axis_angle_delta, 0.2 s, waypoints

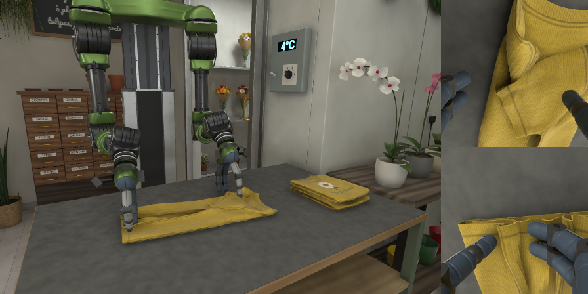R 610 -138 822, 27 0 -96, -96 7 -27, 32, tips 0 -27 145, 12 22 146, -12 22 146. L 540 176 846, 21 1 -98, 97 9 21, 98, tips 0 60 146, 12 -54 148, -12 -58 147. Base. Camera 1281 -147 1166, -91 35 -22, 36 93 1

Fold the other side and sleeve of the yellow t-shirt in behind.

right position: -0.8 0.1 0.4; rotation: -0.01 1.00 0.00 4.1; gripper: 4.2; thumb: 0.0 0.0 0.0; index: 0.0 1.2 0.1; middle: 0.0 0.8 0.1
left position: -0.2 0.1 0.6; rotation: -0.15 0.99 0.00 2.1; gripper: 10.4; thumb: 0.0 0.2 0.0; index: 0.0 -0.7 -0.2; middle: 0.0 -0.3 -0.1
base: 0.0 0.0 0.0
